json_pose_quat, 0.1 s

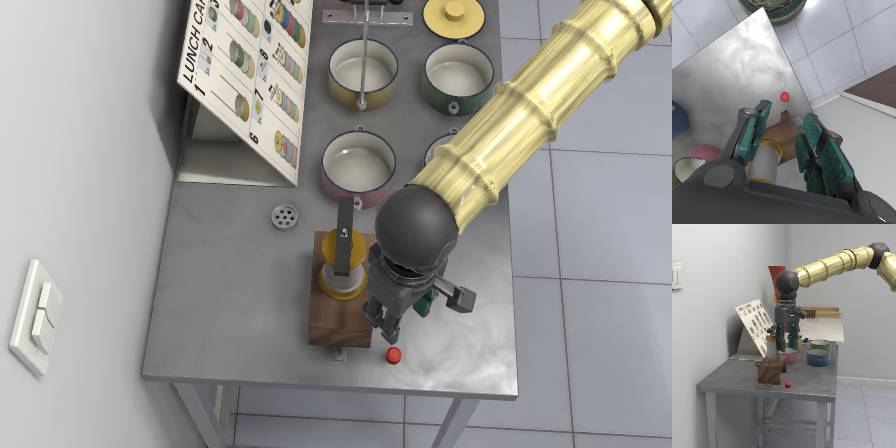R 660 -205 167, 1 0 -100, 66 75 0, 44. Base. Camera 700 206 1157, 5 -47 -88, -99 -12 1
{"arm": {"position": [0.660, -0.205, 0.167], "rotation": [0.004, 0.352, 0.936, -0.001], "gripper": 0.044}, "base": [0.000, 0.000, 0.000]}

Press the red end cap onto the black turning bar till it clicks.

{"arm": {"position": [0.655, -0.201, 0.107], "rotation": [0.004, 0.231, 0.973, 0.000]}}
